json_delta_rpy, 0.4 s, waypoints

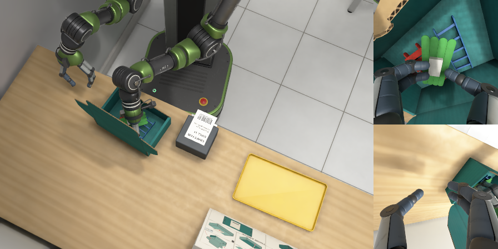R 458 -290 92, 37 28 -89, -19 96 22, 48, tips 0 -33 145, 12 31 146, -12 32 147. L 545 -83 37, 3 -13 -99, 85 52 -4, 26, tips 0 24 129, 12 -19 130, -12 -18 131. Base. Camera 994 202 1489, -32 -6 -95, -23 97 2

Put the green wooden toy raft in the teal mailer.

{"right": {"position": {"x": 0.0, "y": -0.2, "z": -0.1}, "thumb": {"thumb_x": 0.0, "thumb_y": 0.4, "thumb_z": 0.0}, "index": {"index_x": 0.0, "index_y": 0.9, "index_z": 0.0}, "middle": {"middle_x": 0.0, "middle_y": 0.3, "middle_z": -0.1}}, "left": {"position": {"x": 0.4, "y": 0.5, "z": -9.8}, "rotation": {"roll": 0.1, "pitch": 0.1, "yaw": -0.1}, "grip": 0.12, "thumb": {"thumb_x": 0.0, "thumb_y": -6.7, "thumb_z": -2.8}, "index": {"index_x": 0.0, "index_y": 5.0, "index_z": -2.0}, "middle": {"middle_x": 0.0, "middle_y": 3.9, "middle_z": -1.8}}, "base": {"forward": 0.1, "left": 0.3, "turn_left": 0.0}}
